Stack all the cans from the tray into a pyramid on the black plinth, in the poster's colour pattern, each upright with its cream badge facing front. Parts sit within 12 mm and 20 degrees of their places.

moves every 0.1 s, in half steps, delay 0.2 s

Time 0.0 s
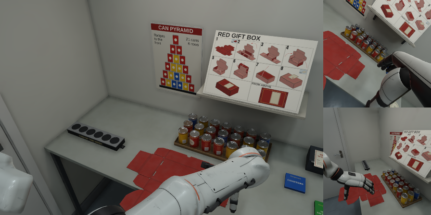C535 R558689385501600500543499590136t521485675i530648677m506649678r482650673l460647646e478589287

hold
R500494500
R500480500e500482500
R499466498e500464500
R501462497e500458500
R499474498e501470502
R500488500
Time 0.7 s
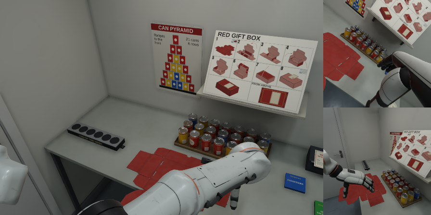C535 R558684385501600500543499590136t521485675i530648677m506649678r482650673l460647646e478585287

hold
hold
hold
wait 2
B503504500
B508511500
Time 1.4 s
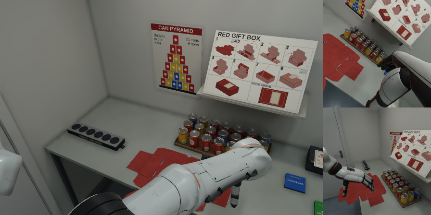C535 R558682385501600500543499590136t521485675i530648677m506649678r482650673l460647646e478581287

B513519500
B518526500
B523533500
B527538500
B530544500
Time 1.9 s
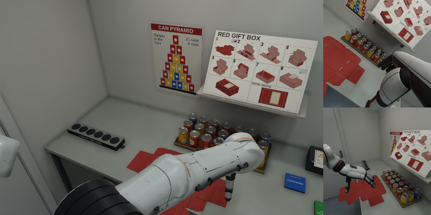C535 R553682393501600501543499590136t521484675i530648677m506649678r482650673l460647646e473581295

B533548500
B536552499
B538555499
B539557500
B539556500
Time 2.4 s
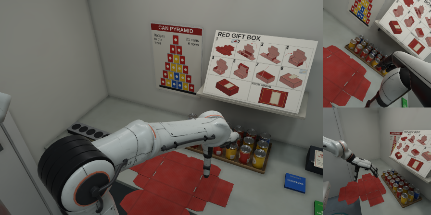C535 R539682419501600500543499590136t521484675i530648677m506649678r482650673l460647646e459581321

B540557500
B539555500
B537553500
B535550500
B532547500
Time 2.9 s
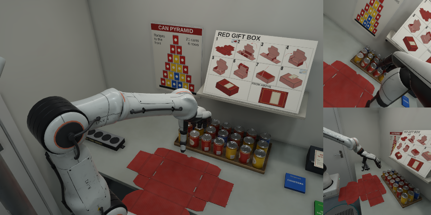C535 R522682449501600500543499590136t521484675i530648677m506649678r482650673l460647646e440581353

B528541500
B524535500
B520529500
B516523499
B511515499
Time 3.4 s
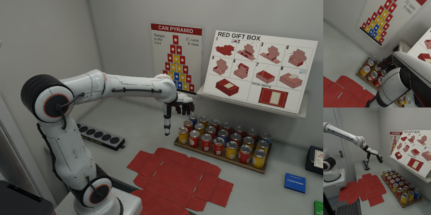C535 R505682477501600500543500590136t521484675i530648677m506649678r482650673l460647646e425581379

B506508500
hold
hold
hold
hold
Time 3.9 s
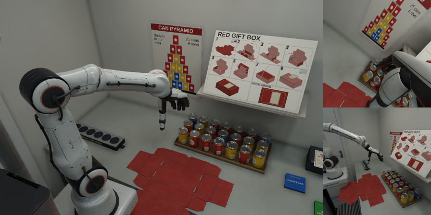C535 R501682485501600500543500590136t521484675i530648677m506649678r482650673l460647646e421581386

hold
Ri499500500m500497500
Ri497500500m500473498r500485502l500497502
Ri494500500m501438479r501441491l502469509
Ri493500499m502424446r502417458l509424494
Rm503446440r503431425l510414454
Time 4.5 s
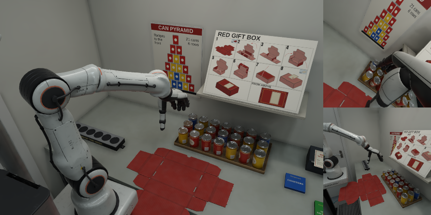C535 R501682485501600500543499590136t521485675i529649677m506647678r482649673l460647646e421581386

Rm502478458r502469435l506447436
Rl501487452
Rm500498491r501500492l499502479
Ri500501500m500500493r501501497l501501492
R502500499t500506501i500496500m500500495
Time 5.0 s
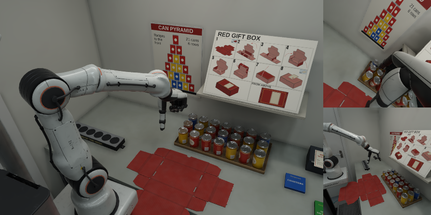C535 R501682484501600500543499590097t521484675i522643678m509562612r485557596l469554593e421581386

R507502501500502500500t500511501i500490500r500500499
R515508504500506500500t500513501i500488500
R524516504500510500500t500513500i500489500
R537522504500514500500t500512500i500488500
R547526506500518500500t499512500i499488500
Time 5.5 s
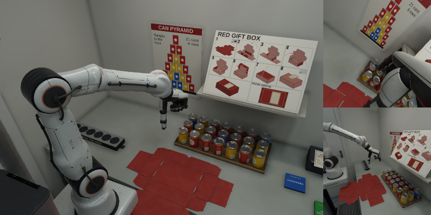C535 R503682485501600500545499589081t522495677i522633678m509562605r486557594l470555585e422581387

R554532506500522500500t500513500i500489500
R561534502499524498500t500512500i500489500
R564536499501524497500t500511500i500495500
R566536495501524497500t500508500i500495500
R566538491501524497500t500503500
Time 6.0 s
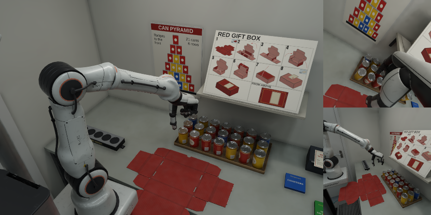C535 R516690486499600499560501580052t521515677i522615678m509562605r486557594l470555585e431581396

R566538491501524497500t500503500
R566536489498524496500t500506499i500492499m500500499r500500499l500501498
R567534488498524496500t500501500i500499500m500500501r499500500l500500499
R566532491501524497500m500500501r500501500
R570532494501522497500m500500501r500500501
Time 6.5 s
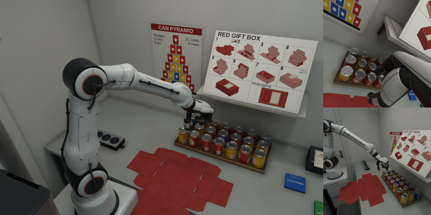C535 R534701485499600500576501565040t521524676i522608678m509562605r486557594l470555585e444584405

R569530501500520496500
R569528505498520496500
R565524507498518496500
R562522509500516496500
R551518509501512497500
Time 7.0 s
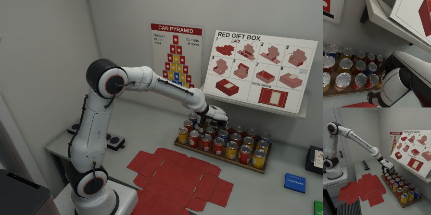C535 R553710485499600500588501548041t521523677i522609678m509562606r486557594l470555584e457590413

R540512510501510497500
R528506507500508496500
R515502504
R507498501
hold
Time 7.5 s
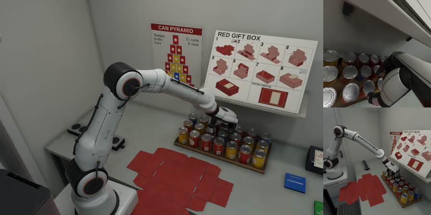C535 R565715487499600500592501538041t521523677i522609678m509562606r486557594l470555584e466596419

hold
hold
R497498499
hold
R497496499
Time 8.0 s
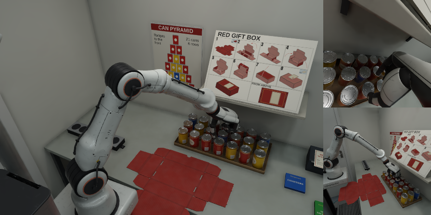C535 R567715488500600500593500538041t521523677i522609678m509562606r486557594l470555584e467596420

hold
R496496497
hold
R497498499
hold
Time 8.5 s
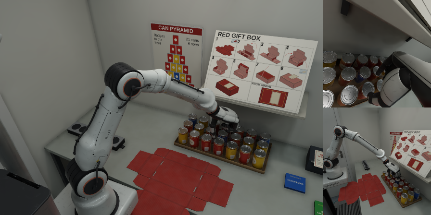C535 R566715488500600500593500538041t521523677i522609678m509562606r486557594l470555584e466596420

R494506496
R489520492
R487530491
R487534491
R490530494
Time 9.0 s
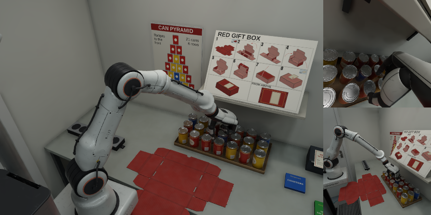C535 R565717487500600500593500538041t521523677i522609678m509562606r486557594l470555584e466596420

R496526495t500502500i500499500
R499526498t500507500i500493500
R499532498t500512500i500489500
R497526499t500509499i500492499m500500498r500500498l501501499
R497510499t500501500i500499500m500501500r500500499l501500500
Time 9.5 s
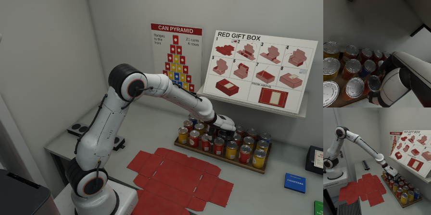C535 R564727486500600500593500538035t521527677i522605678m509562606r486557594l470555584e469598421

Rt501509498i501489498m500500498r500500498l500500499
R499500498t502522496i502477495m500500496r500501496l500501497
Rt503532491i504467490r500500496l501501496
Rm500500495r500500496l501501496
Rt503533491i504468490m500500496r500500496l501501497
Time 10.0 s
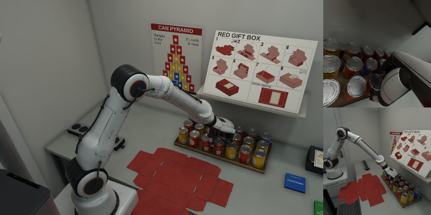C535 R564729486500600500593500538028t521532676i521600678m509562602r486557590l470556582e470600422

Rm500500496r500501496l501501497
Rm500500496r500501496l500501497
Rt503531492i505468491m500500496r500501496l500501497
Rt503530492i505470491m500500496r499501496l500501497
R501498497i505470492m500500496r499501497l500501497
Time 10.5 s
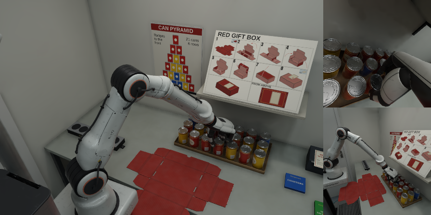C535 R564729486500600500593500538027t521533676i521600678m509562595r486558585l470558576e470600423

Rt502529493i504471492m500501496r499501497
Rr500502498l500501498
Rt502528493m500502498
Ri504472492r500502499
R499496498
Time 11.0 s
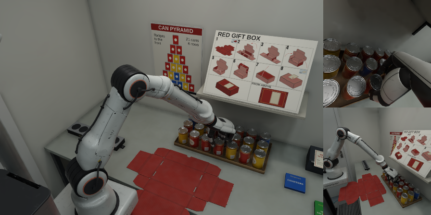C535 R564729486500600500593500538028t521532676i521600678m509563589r486560580l469560572e470600422

R496488497
R496476495500498500500
R492460488502494499500
R488450479502490499500
R485448472500486500500
R483452473500484500500
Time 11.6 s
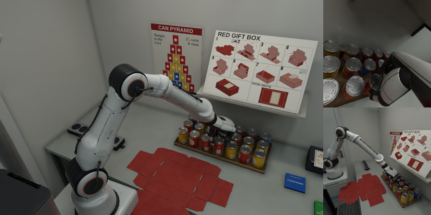C535 R564726485500600500592500539028t521532676i521600678m509564589r486561579l469560572e468597420

R480460472501484502500
R476466474499482503500
R470470474499480503500
R463472478501478502500
R453474480501476502500
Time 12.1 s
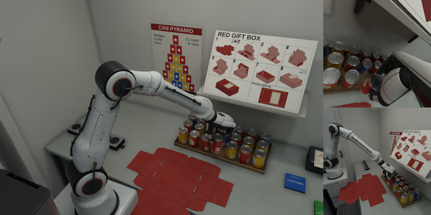C535 R559714477501600500585499553028t521532676i521600678m509564589r486561579l469560572e461591412

R444476484501472502500
R430480491501468502500
R416482500501462502500
R397488516501452502500
R386494530499446503500
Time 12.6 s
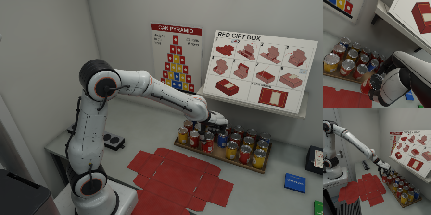C535 R545708473501600500570499572028t521532676i521600678m509564589r486561579l469560572e451586405

R382500545500444504500
R382500555500444504500
R381500561500446504500
R381498558502446504500
R382498554503448505500
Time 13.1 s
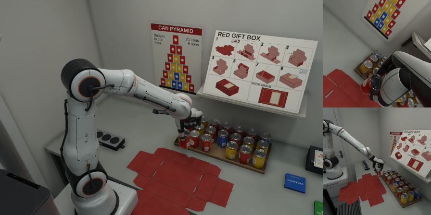C535 R516707482502600499528500596028t521532676i521600678m509564589r486561579l469560572e441583401

R379498553501448506500
R378498551500450504500
R376498547502450504500
R376498543502450504500
R376498541501450506500
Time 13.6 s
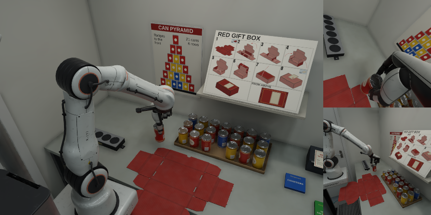C535 R484707498502600499480501598028t521532676i521600678m509564589r486561579l469560572e438583404

R377500538501450506500
R375504535500450504500
R374510533502452504500
R376518528502454504500
R387524522500458504500t501528493
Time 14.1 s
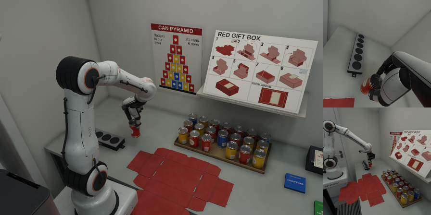C535 R450707509502600500438502578028t521532676i521600678m509564589r486561579l469560572e436584411

R404526517500462504500
R434522509502472504500
R462514505502484504500
R484506499500492504500
hold
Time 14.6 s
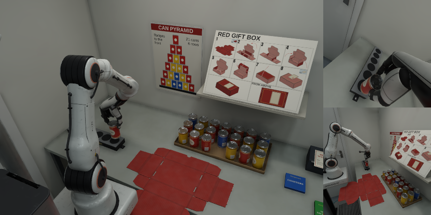C535 R424713515502600500415502552028t521532676i521600678m509564589r486561579l469560572e434587423

hold
hold
R501500497
R501510497
R501522497
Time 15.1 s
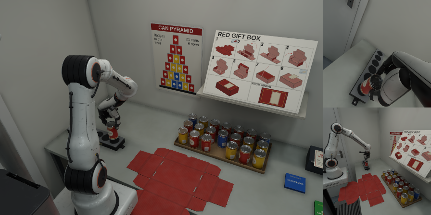C535 R421715516500600500412500547028t520532676i521600678m509564589r486561579l469560572e434588425

R499528498
R499526498
R500520496
R501512497
R501504497
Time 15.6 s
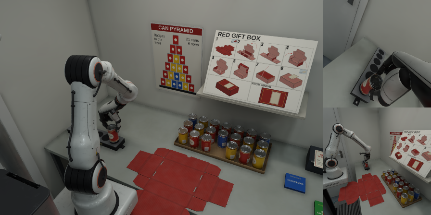C535 R421721516500600500412500547028t520532676i521600678m509564589r486561579l469560572e435590429

hold
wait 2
R501500497t501514497i502486497
Rt501500500i500499500
R501500497t500499500i500501500
Rt500498500i500501500
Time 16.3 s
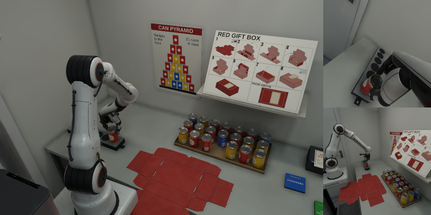C535 R421723516500600500412500547028t520532676i521600678m509564589r486561579l469560572e435590430

Rt500498500i500501500
R501498497500502500500t500498500i500502500
R501488497500506500500t500493500i500508500m500498506r500500504l501498504
R501472497502514499500t501494500m500497510r500498505l500498504
R504448498502528499500i500504500m500497511r500497510l501497508
R509428496500542500500m500500509l500499505
R524416489500552500500m500501506r500500505l500500504
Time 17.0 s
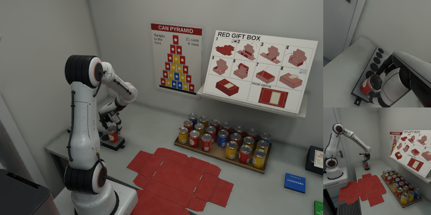C535 R421721516500600500415500552040t520525676i521609678m509562595r486560583l469558575e434589427

R539414484500556500500m500501504r500500503l500500502
R551416482501560497500r500500503l501500502
R559422481499558498500l501500502
R564430481499556498500r500499502l501500502
R567438482498554496500l500499502
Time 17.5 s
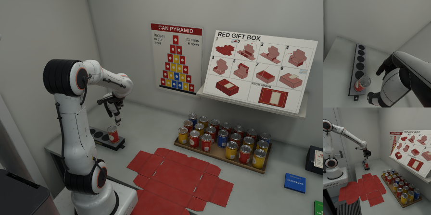C535 R429700513500600500449500586041t521523676i521610678m509562605r486558592l469557582e429582402

R566448485498552496500
R565456487498550496500l500499501
R566464489498548496500
R566470489498548496500
R566478491498548496500l501500500
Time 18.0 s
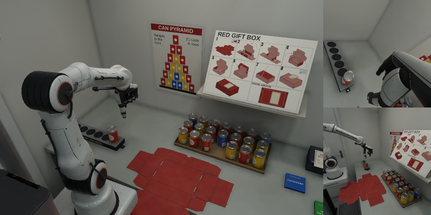C535 R446684508499600501498499600041t521523676i521610678m509562605r486557594l469556584e424581384

R565482492498546496500
R565488493497548495500
R568494494497550495500
R572500497498552496500
R576506497498556496500
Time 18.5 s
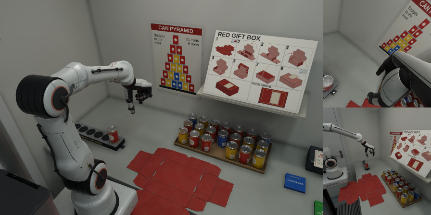C535 R463678506499600501543500590041t521523676i521610678m509562605r486557594l470555584e423582381

R577516499496558495500
R578524501496558495500
R577530504497558495500
R575534504497560495500
R573538505497560495500
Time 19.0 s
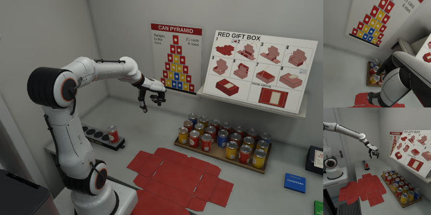C535 R482681506498600500582501557041t521523676i521610678m509562605r486557594l470555584e426581392

R572540508498560496500
R569542510498560496500
R564542510496560497500
R560544509496560497500
R553544510496560497500
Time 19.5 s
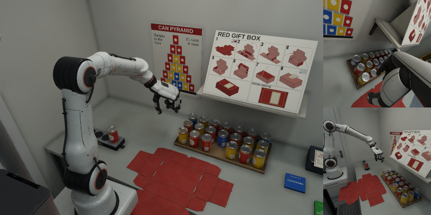C535 R502690508499600501600501504041t521523676i521610678m509562605r486557594l470555584e435584413

R546546509496560497500
R541546507498558496500
R533546504499558498500
R521546503499558498500
R512548501499560498500
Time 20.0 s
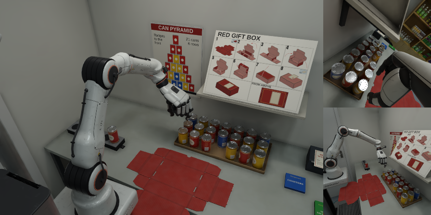C535 R515702511500600500586500449041t521523676i521610678m509562605r486557594l470555584e446597437

R504548498500558500500
R501544497500554500500
R498540496500546500500
R499530498501534502500
R501518497501520502500
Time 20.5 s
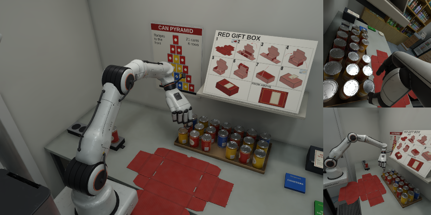C535 R519714512500600500550500414041t521523676i521610678m509562605r486557594l470555584e456613453

R501506497500508500500
R499500498500502500500
hold
hold
R500510496501500502500
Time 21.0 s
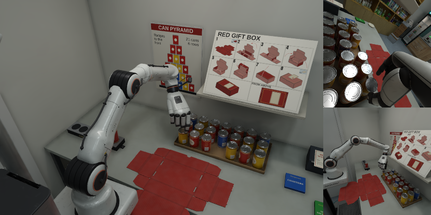C535 R518720512500600500529500404041t521523676i521610678m509562605r486557594l470555584e459620456

R499522494
R497528495
R499528498t500503500i500497500
R499528498t500509500i500491500
R499526498t500502500i500499500
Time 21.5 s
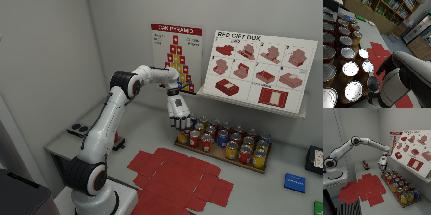C535 R518724511499600500529500404041t521523676i521610678m509562605r486557594l470555584e460621457

R499516498t500509499i501492499m500500499r500501498l500500499
Rt501520496i502481496m500500496r500500496l500500496
Rt503531493i504470493m500500495r500500496l501500496
Rt503530492i504471492m500500495r500500496l501501496
Rt503531492i504470492m500500496r500500496l501501496
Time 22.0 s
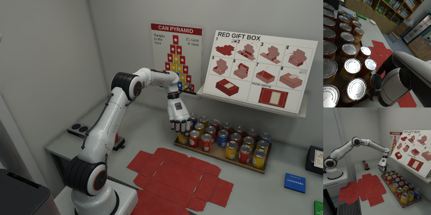C535 R518730511499600500529500404028t521532676i522601677m509562602r486557591l470556582e461623458

Rm500500496r500500496
Rm500500496r500501496l500501497
Rm500500496r500501496l500501497
R497496499m500500496r499501496l500501497
R487490502500494500500m500500496r499501496l500501497
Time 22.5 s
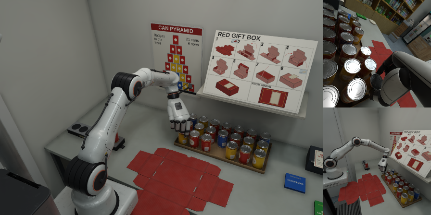C535 R518730511499600500529500404027t521533676i523600678m509562595r486557585l470557576e461623458

R471482505500486500500
R444466509502474499500i503470491m500501497r500502498l500501498
R421450515502460499500
R398438522500450500500
R388436520498446501500m500501500r499502499
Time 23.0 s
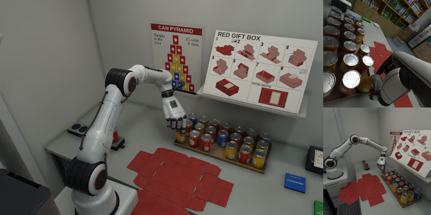C535 R510725513500600500543501410027t522533676i522600678m509563590r486559580l469559572e456617456

R385436519500444500500
R384438517500444500500
R383442515499444503500
R382444513499444503500
R382446512501442502500
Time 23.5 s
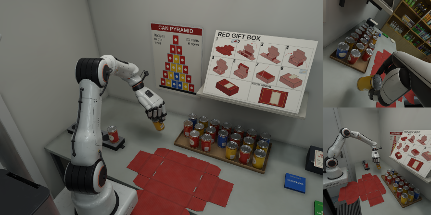C535 R479709519500600500582500443027t522533676i522600678m509564589r485561579l469559572e436599444

R381450510501442502500
R380456508501442502500
R382460507501442502500
R380468504501442502500
R379474502499440503500
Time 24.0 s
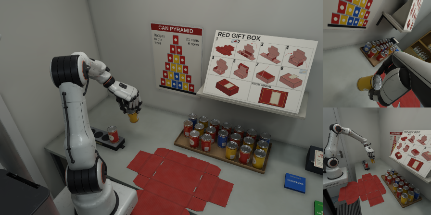C535 R446696522501600500600499495027t522533676i522600678m509564589r485561579l469559572e423589427

R379486502500440504500
R383496500502444504500
R402510498502454504500
R426524497502466504500
R462544498500480504500
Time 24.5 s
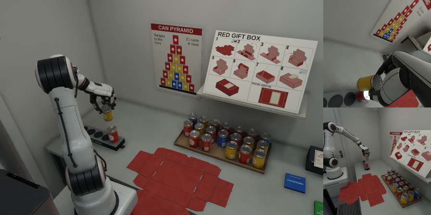C535 R414693523502600499588499548028t522533676i522600678m509564589r485561579l469559572e418585415

R488562497
R500580500
R504590498
R504570498
R504544498
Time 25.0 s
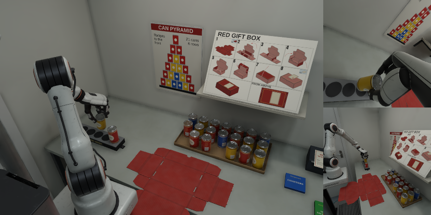C535 R406706522501600499581500559028t522533676i522600678m509564589r485561579l469559572e414586419

R504518498
hold
hold
hold
hold
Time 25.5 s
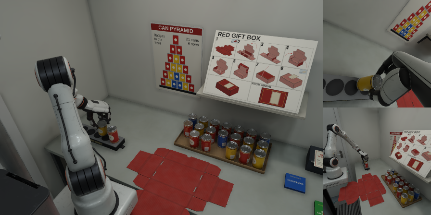C535 R406718523500600499581501558028t522533676i522600678m509564589r485561579l469559572e412589425

R504498498
hold
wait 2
R502496499496500497500
R501494502492500493500
R501494502489500492500
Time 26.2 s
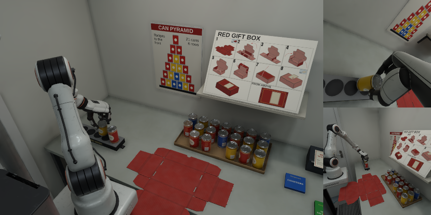C535 R406718522500600499581500558028t522533676i522600678m509564589r485561579l469559572e412589425

R500498500488500493500
R500498500488500493500
R500496500489500492500
R500496500490498494500
R500498500490498494500
